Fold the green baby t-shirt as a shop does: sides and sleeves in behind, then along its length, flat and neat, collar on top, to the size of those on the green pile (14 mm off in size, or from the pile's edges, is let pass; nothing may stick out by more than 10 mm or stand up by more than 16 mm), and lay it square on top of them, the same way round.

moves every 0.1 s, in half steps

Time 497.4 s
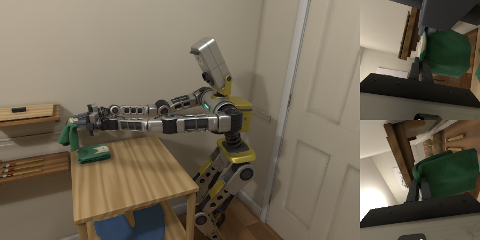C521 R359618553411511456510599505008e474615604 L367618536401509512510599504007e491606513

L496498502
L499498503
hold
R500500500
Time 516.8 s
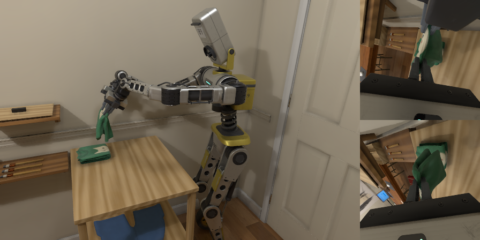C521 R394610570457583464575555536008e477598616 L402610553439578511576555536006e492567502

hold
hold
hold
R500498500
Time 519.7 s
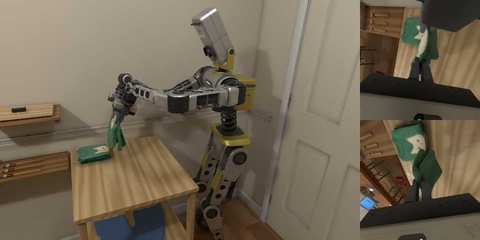C521 R414616554475592470584536540008e481601606 L422616537456588515585536540006e501569481

R536512473503500488500 L536512473504500489500
R535512474504500489500 L535512474502500490500
R535512474502500490500 L532512473502500488500e519498474
R534512472502500490500 L532512473503500488500e521500473
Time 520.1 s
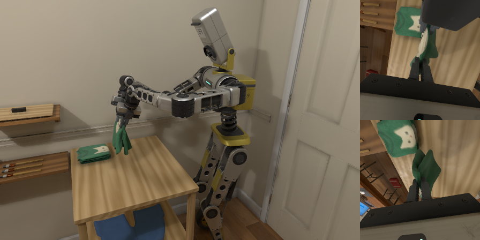C521 R422619548483594472587528541008e483601601 L430619531463591517587528540006e505570474

R536512472504500489500e504498489 L535512474504500489500e521502473
R536514472506500489500e499494498 L537516471503500488500
R537516471504500489500e499494494 L539516470503500488500
R539516470503500488500e502496490 L539518470505500487500
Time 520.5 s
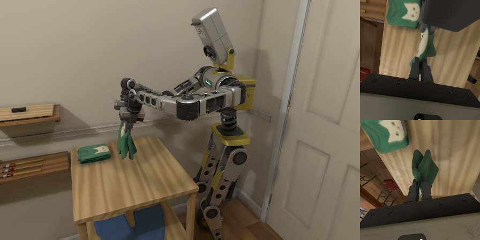C521 R429622542489596475589521541008e483600599 L437622525469593519589521541006e510571468

R541516469503500488500e500494491 L539518468505500487500
R539516468503500488500e500492491 L537516469503502488500
R536516472503500488500e500490489 L536514472503502488500
R535516474503500488500e500490489 L536516473503500488500
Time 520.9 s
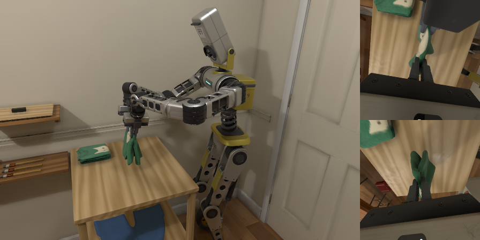C521 R437626535498597477590511541008e483599597 L445625518478595522591511541006e516572462

R533514475504500489500e499488492 L533516475503500488500
R529512477503500492500e499490492 L527514477502500490500
R524510481503502492500e500492491 L523510482503500492500
R520508485501502493500e500492491 L521508484501502493500
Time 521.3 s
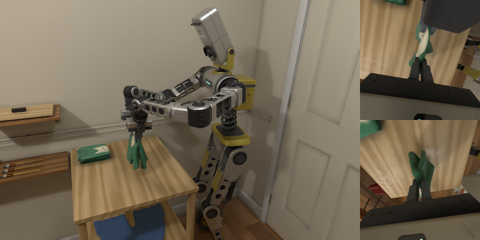C521 R444629530505598480591503541008e483597595 L452629513485596524591504541006e520573459

R515506489500500496500e496492495 L515506489501502493500
R508504494501500497500 L508504492
R503502497 L503502497
L502500499
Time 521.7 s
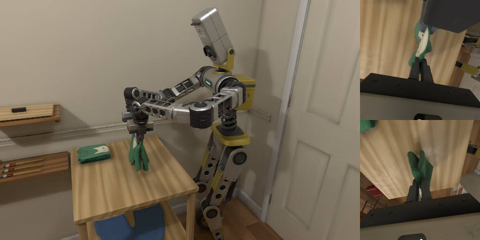C521 R447630528508598481591500541008e483596594 L455630511489596525592500540006e521574458

hold
hold
hold
hold
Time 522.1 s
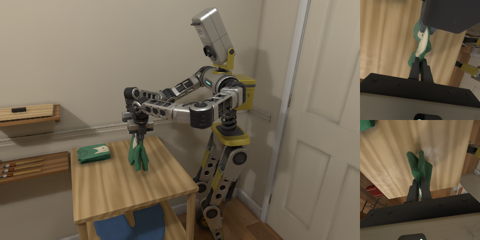C521 R447630528508598481591500541008e483596594 L455630511489596525591500540006e521574458

hold
hold
hold
hold
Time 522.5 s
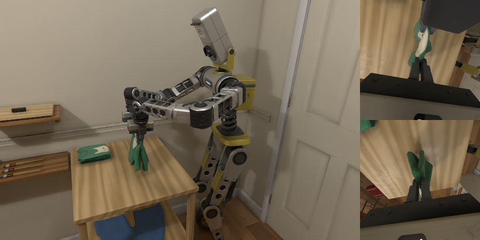C521 R447630528508598481591500541008e483596594 L455630511489596525591500540006e521574458

hold
hold
hold
hold
hold
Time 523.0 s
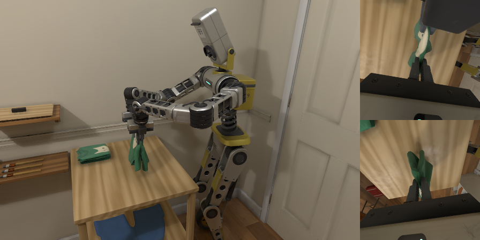C521 R447630528508598481591500541008e483596594 L455630511489596525591500540006e521574458

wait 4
R499500503 L499500503 B500500501
R498500505 L497500503 B500500504
R499500507500502500500 L496500506 B500500507
R497500508 L496500506500502500500 B500500510
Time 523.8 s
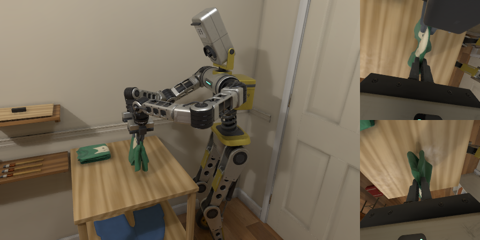C521 R447630527508598481591500541008e483596594 L455630510489596525591500541006e522574458

R496500511500502500500 L495500509500504500500 B500500513
R493500514500504500500 L491500515500504500500 B500500515
R491500519500506500500 L489500520500504500500 B500500517
R491500524500506500500 L487500521500506500500 B500500520
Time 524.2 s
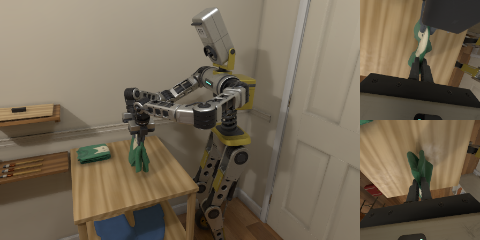C521 R448630525508598481590500543008e481598593 L456630508488596525590500543006e524574458

R490500526500506500500 L486500523502506499500 B500500521
R489500529500506500500 L483500527502506499500 B500500522
R486500532500508500500 L481500532500508500500 B500500522
R485500535500508500500 L481500532500508500500 B500500522
